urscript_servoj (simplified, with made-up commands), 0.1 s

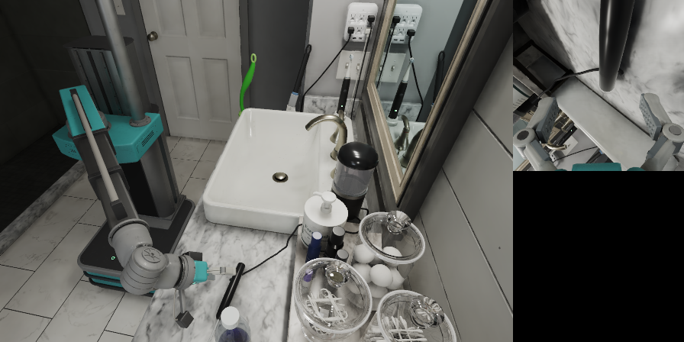R joints -44 181 172 52 -82 35, 564 707 52, -44 66 -61, -10 -71 -69, 70. Torso joints 572. Camera 905 853 672, -75 -15 -64, -19 98 -1
servoj([-0.7685, 0.181, 0.172, 0.9008, -1.4290, 0.6093])
rq_move(1)
set_torso([0.572])

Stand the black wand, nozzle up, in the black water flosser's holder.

servoj([-0.7758, 0.195, 0.186, 0.8247, -1.5056, 0.6969])
